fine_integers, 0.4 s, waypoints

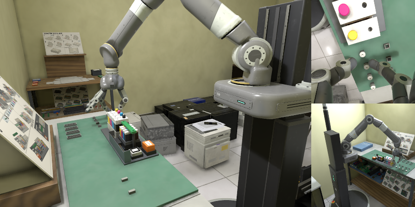R 531 -368 87, 4 -1 -100, 98 -19 4, 23, tips 0 -25 175, 30 119 162, 0 21 177, -30 125 157. Camera 650 628 394, -31 -91 -28, -94 33 -3
53126,-36767,8707,23991,19725,417,2339,0,-2523,17506,3034,11869,16222,0,2147,17728,-3034,12501,15674

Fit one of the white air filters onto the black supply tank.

53156,-37076,6491,24182,19480,545,2651,0,-2640,17555,3034,12208,15961,0,2401,17786,-3034,12505,15690
